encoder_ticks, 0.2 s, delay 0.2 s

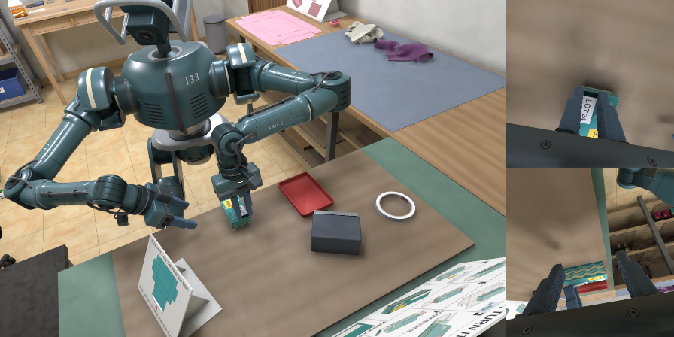R joints 67 38 -66 106 102 -72 -41, 410 -18 52, -15 65 -75, -98 -22 0, 66. L joints 98 37 -95 112 86 -87 -93, 443 126 52, 17 4 -98, 22 -98 0, 18. Torso joints 256. Base. Camera 1005 97 693, -74 9 -66, 20 98 -9
2814,2476,1298,3254,3209,1234,1579,66,3167,2473,968,3323,3026,1057,995,18,256,0,0,2048

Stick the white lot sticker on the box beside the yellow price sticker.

2814,2476,1299,3253,3209,1234,1578,66,3165,2473,966,3325,3021,1060,997,16,256,0,0,2048
